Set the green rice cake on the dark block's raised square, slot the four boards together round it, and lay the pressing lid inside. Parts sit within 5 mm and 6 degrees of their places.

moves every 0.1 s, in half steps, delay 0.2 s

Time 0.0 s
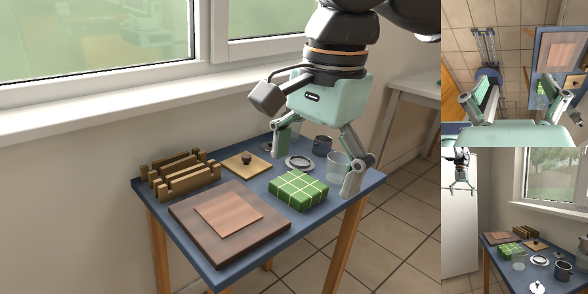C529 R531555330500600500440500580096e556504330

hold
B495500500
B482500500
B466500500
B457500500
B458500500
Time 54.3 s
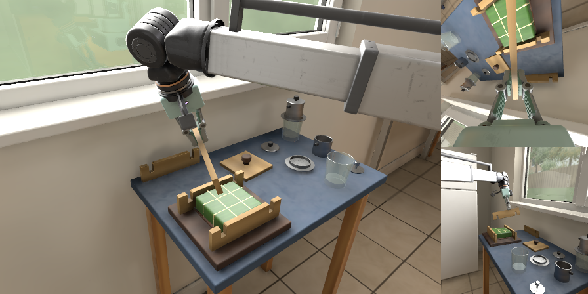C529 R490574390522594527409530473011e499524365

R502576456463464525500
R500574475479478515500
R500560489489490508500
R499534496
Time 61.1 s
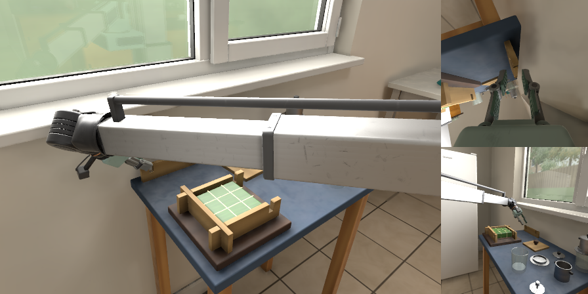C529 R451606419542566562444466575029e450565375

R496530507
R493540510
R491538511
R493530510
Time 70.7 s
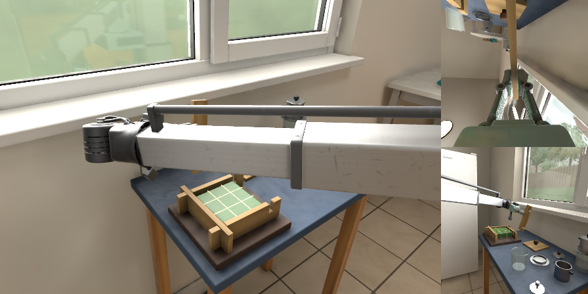C529 R485581417565525571424522562011e469567369

R563472467412468510500
R563478467415462513500
R561486466419456517500
R560494464422452520500
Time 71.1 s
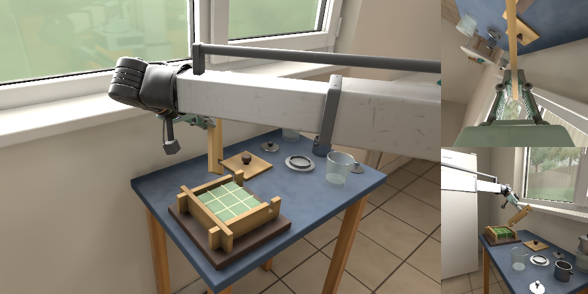C529 R496574412553563557415544530011e486541369

R560504464426448524500
R560512464432446527500
R560528464436444531500
R557544467441444534500
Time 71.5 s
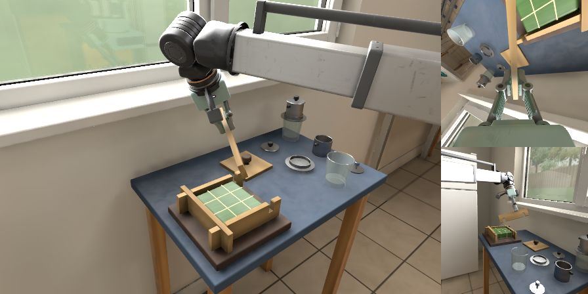C529 R506574406530589533408537484011e509525375

R549564473453452532500
R537574478464464526500
R520570486479478515500
R510558493489488508500
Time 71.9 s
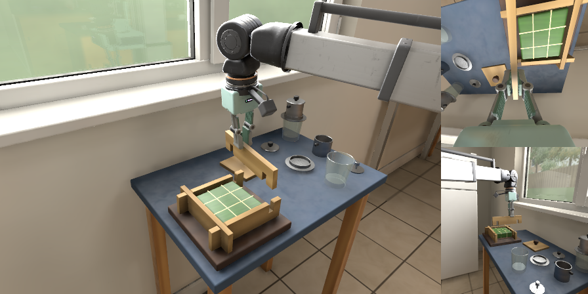C529 R516582400506600507415508448011e532526382

R503534497
hold
hold
R500500500
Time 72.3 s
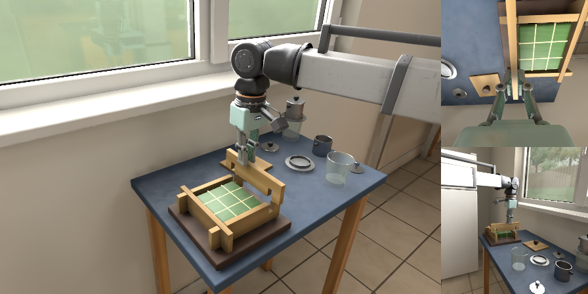C529 R518591399500600500419500441011e539534385

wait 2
R499502499
R500506497
R500512497
R499516499
R500520500
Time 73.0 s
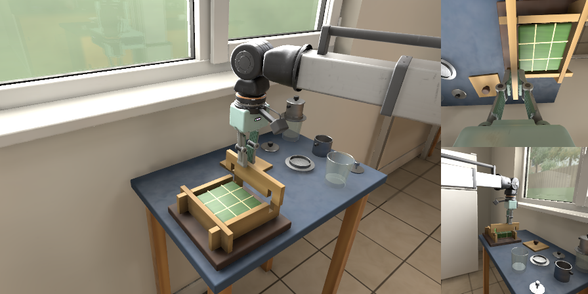C529 R518592399500600500419500441011e539535385

R500522500
R500524500
R500524500
R497524500
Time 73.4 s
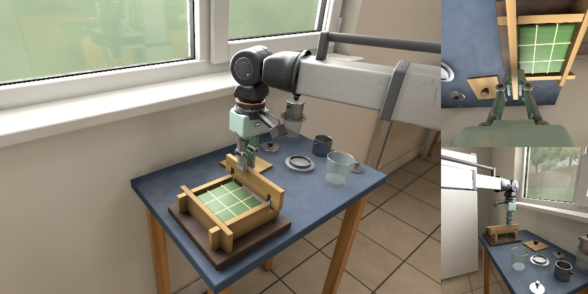C529 R518595399500600500419500441011e539538385

R497524500
R497526500
R497528500
R497524500
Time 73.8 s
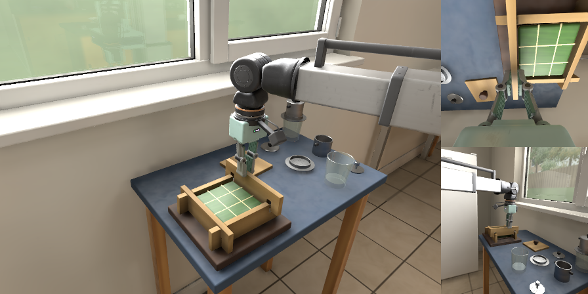C529 R518598398500600500419500441011e538541385

hold
R500506500
R500504500501502499500
hold
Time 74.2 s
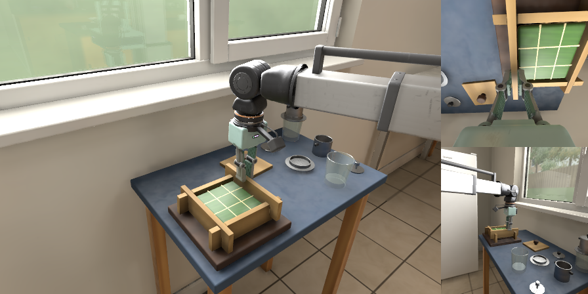C529 R518601398500600499419500441011e538544385

hold
R500508500
R501514501500500497500
R501518501
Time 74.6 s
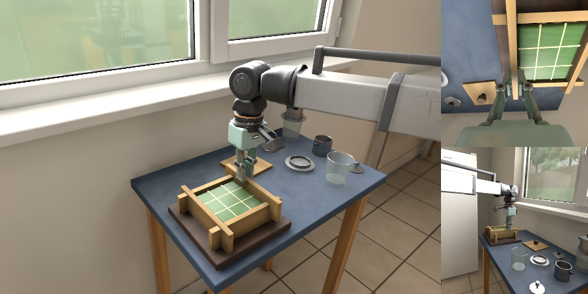C529 R518602398500600500419500442011e538544385

R501520501
R501520499
R501520499
R500516500
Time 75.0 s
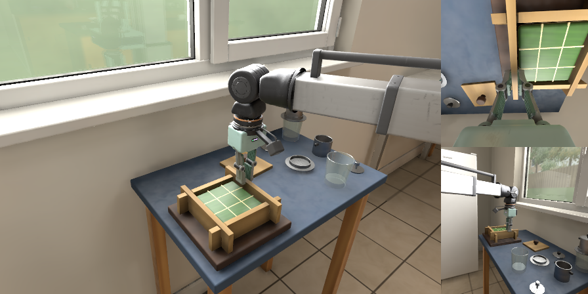C529 R518604398501600500419501442011e538545385

hold
hold
R500500500500500500500
hold
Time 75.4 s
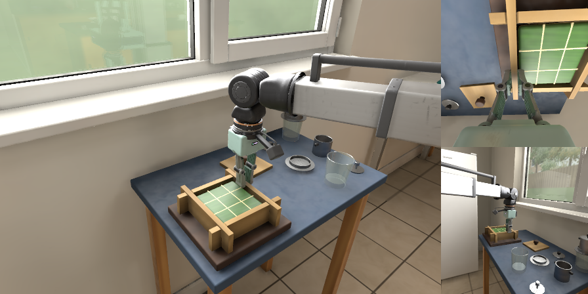C529 R518605398501600500419501442011e538547384

hold
hold
R500500500500500500513
hold
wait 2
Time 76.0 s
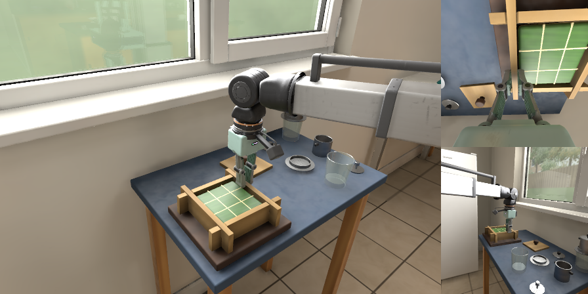C529 R518605398501600500419501442011e538547384

hold
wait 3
R500484503499502499500
R503468509499506499500
R505464531500524500500
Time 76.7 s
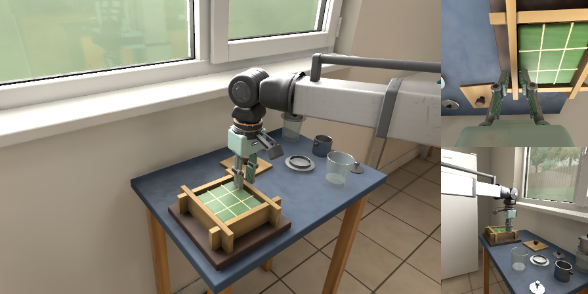C529 R518605398501600500419501442024e538547384

R509472558500546500500
R512492596501574501500
R516510623501596501522
R519526640501610501500
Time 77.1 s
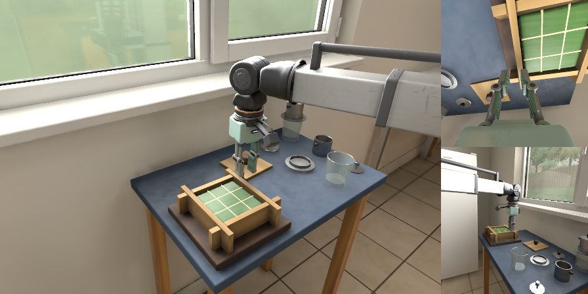C529 R519600405501600500410501457024e538543388

R520536642500612500500
R517538628500602500500
R515534608500586500500
R511528581501564501500
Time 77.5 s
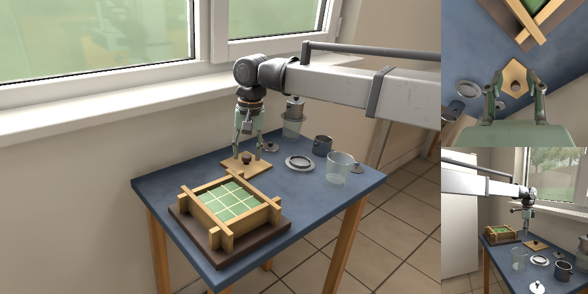C529 R522604428501600499402501519046e540545409

R507520557503544500500
R505512531503526500500
hold
hold
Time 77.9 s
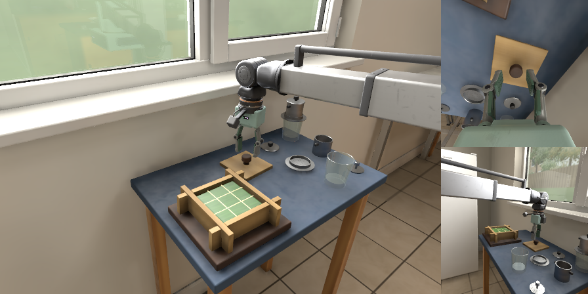C529 R523609442500600500416500554046e541550424

hold
R499522499
R499542499
R499548499499498499500
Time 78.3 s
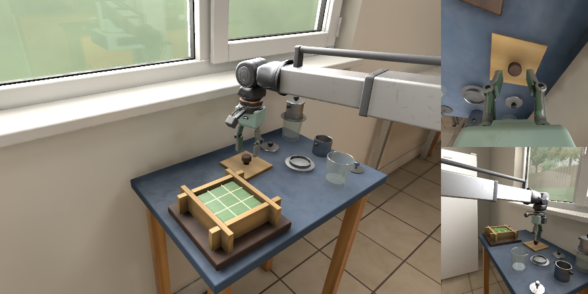C529 R523609443500600500418500557046e541551425

R500538500
R501522499
hold
hold
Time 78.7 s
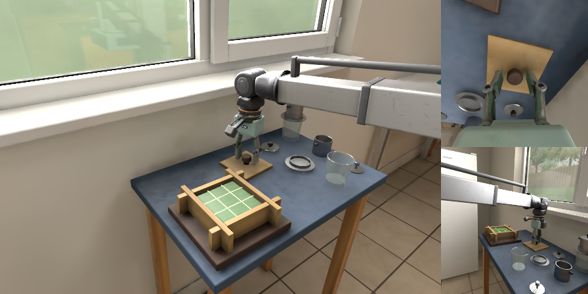C529 R523617443501600500417501556046e540557425

R500500500500500500460
R500500500500500500460
R500500500500500500460
R500500500500500500460
R500500500500500500471
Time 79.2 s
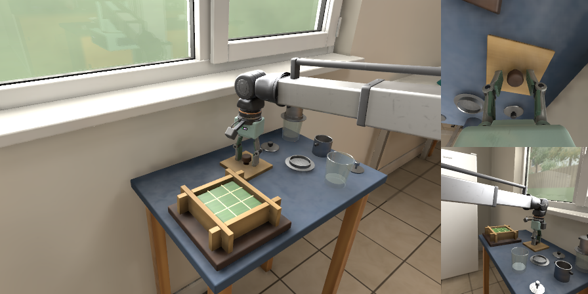C529 R523617443501600500417501556044e541558425

hold
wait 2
R499470499
R497440491
R492406472500502500500
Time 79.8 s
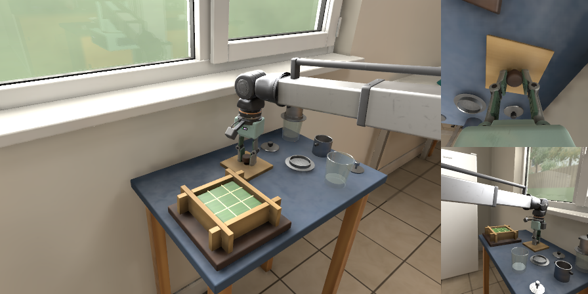C529 R523617443501600500417501556028e541558425

R485394445
R475400410500504497500
R470418382499504496500
R464444362497506494500
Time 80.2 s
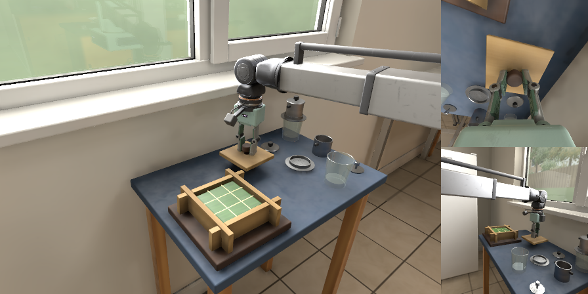C529 R522604439501600500417500556028e540546421

R462464354497506494500
R460486349499506493500
R459498351499506493500
R463510361499506496500
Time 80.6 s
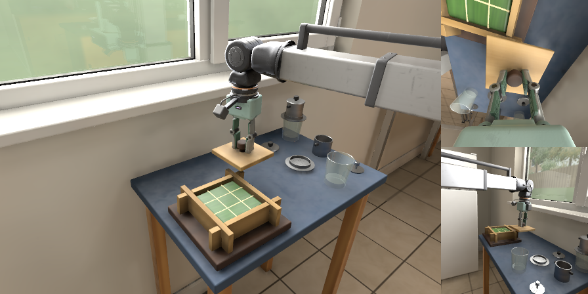C529 R517593416504600499419503559028e534536401

R468518378499506496500
R476524406
R483524436
R491516467
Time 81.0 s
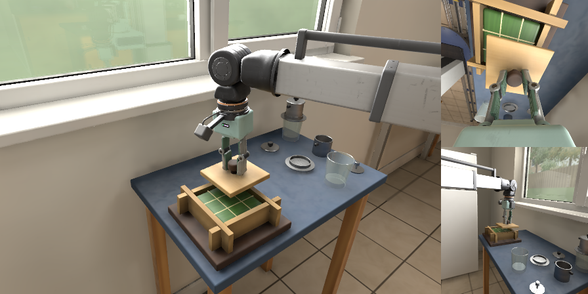C529 R510594392507600499422506562028e528537380

hold
hold
hold
R500506500
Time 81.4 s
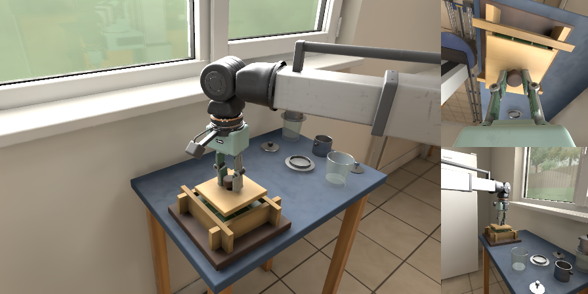C529 R508597383508600499422507562028e526540373

R499510501501502499500
R499514501
R499512501
R496510501
R493506501
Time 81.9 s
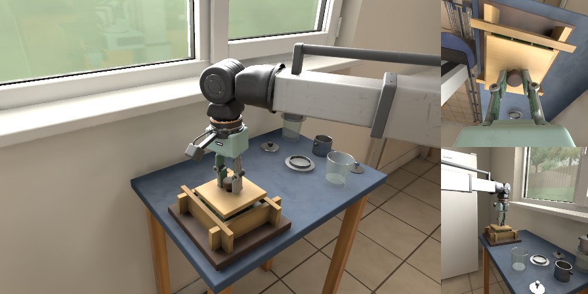C529 R508598384508600499423507563028e525541372

R494506500500500503500
R499508499501500507500
R503512500503500511500
R506514500501500513500
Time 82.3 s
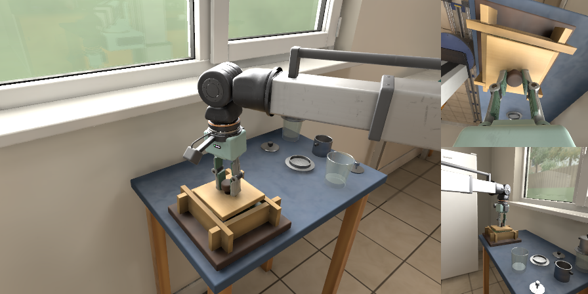C529 R507600384508600499423507563028e525542373

R506510500
hold
hold
hold
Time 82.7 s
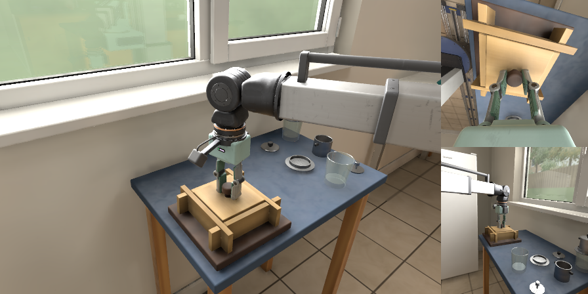C529 R508602384501600500423501563028e529544372

R500502500500500500520
hold
hold
R500500500
hold
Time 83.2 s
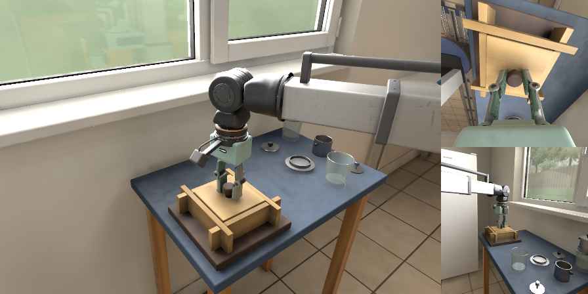C529 R508602384501600500422501563038e529544372

hold
R500484500
R500458500
R500426500
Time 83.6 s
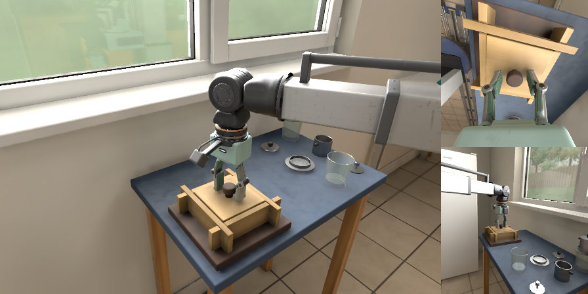C529 R508602384501600500422501563048e529544372

R500400500
R500398500
R500416500
R500446500
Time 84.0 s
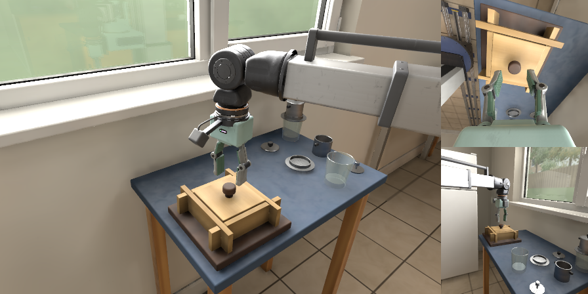C529 R508589384501600500422501563048e529535372

hold
R500490500
hold
R500500500
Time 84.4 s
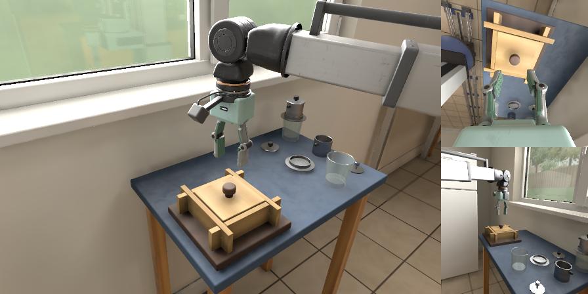C529 R508580384501600500422501563048e529525372

hold
hold
hold
hold
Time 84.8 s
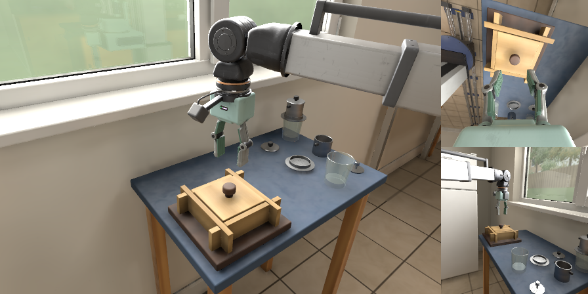C529 R508580384501600500422501563048e529525372

hold
hold
hold
hold
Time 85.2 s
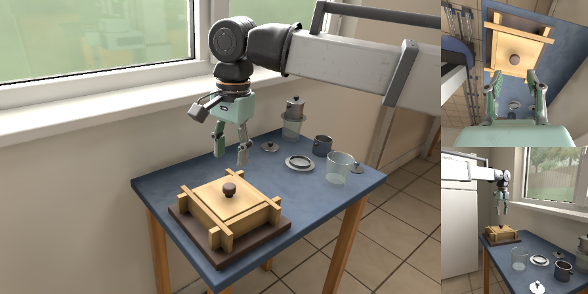C529 R508580384501600500422501563048e529525372

done
